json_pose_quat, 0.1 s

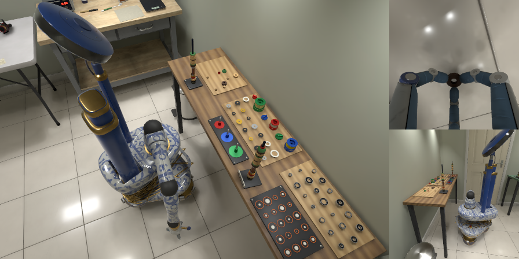R -114 -377 29, 0 0 -100, -96 -28 0, 25, tips 0 -21 132, 17 10 132, -18 11 132. Base. Camera -251 -774 1760, 37 46 -81, 77 -63 -1
{"arm": {"position": [-0.114, -0.377, 0.029], "rotation": [0.000, 0.801, -0.598, 0.000], "gripper": 0.025, "thumb": [0.000, -0.021, 0.132], "index": [0.017, 0.010, 0.132], "middle": [-0.018, 0.011, 0.132]}, "base": [0.000, 0.000, 0.000]}

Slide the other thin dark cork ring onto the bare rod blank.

{"arm": {"position": [-0.114, -0.377, 0.046], "rotation": [-0.002, 0.801, -0.599, -0.001], "gripper": 0.010, "thumb": [0.000, -0.018, 0.131], "index": [0.014, 0.008, 0.130], "middle": [-0.015, 0.009, 0.130]}}
